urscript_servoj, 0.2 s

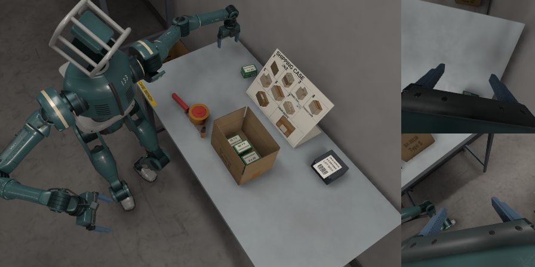R joints 49 74 -43 113 -84 68 -22, 459 -275 232, 33 47 -82, 82 -57 0, 104. L joints 112 122 -101 45 -103 87 92, -31 798 113, 0 0 -100, 21 98 0, 104. Torso joints 385. Base. Camera 962 -280 1443, -39 36 -85, 64 77 2
servoj([0.8602, 1.2881, -0.7477, 1.9749, -1.4683, 1.1890, -0.3829]) # right
rq_move(13) # right
servoj([1.9489, 2.1285, -1.7698, 0.7833, -1.8015, 1.5187, 1.6141]) # left
rq_move(15) # left
set_torso([0.385])
set_base([0.000, 0.000, 0.0000])

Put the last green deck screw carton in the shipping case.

servoj([0.8597, 1.2898, -0.7473, 1.9772, -1.4682, 1.1884, -0.3825]) # right
servoj([1.9485, 2.1284, -1.7701, 0.7810, -1.8017, 1.5193, 1.6128]) # left
set_base([0.035, 0.010, -0.0956])
